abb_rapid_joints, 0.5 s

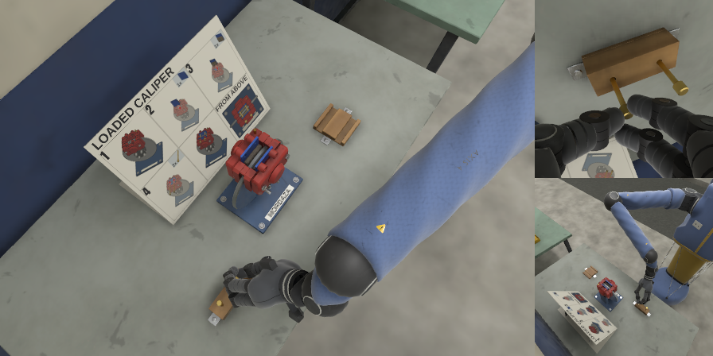R joints 97 30 -113 120 -49 -38 91, 767 11 94, 57 27 -78, 8 92 37, 0, tips 0 -11 175, 15 12 178, -15 2 174. Torso joints 662. Base. Camera 636 44 926, 27 -27 -92, -73 -68 -1
MoveAbsJ [97.3,30.3,-113.0,119.7,-48.7,-37.7,90.8], vmax, fine, tool0;
g_MoveTo 0.0;
Set_thumb [0.0,-10.9,175.1];
Set_index [15.2,12.3,178.1];
Set_middle [-15.2,2.2,174.4];
Set_torso [662.4];
Set_base [0.0,0.0,0.0];

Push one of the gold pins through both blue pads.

MoveAbsJ [99.9,30.5,-111.4,120.7,-51.8,-35.2,93.1], vmax, fine, tool0;
g_MoveTo 0.4;
Set_thumb [0.0,0.7,169.5];
Set_index [15.2,-1.8,172.1];
Set_middle [-15.2,-0.6,173.0];
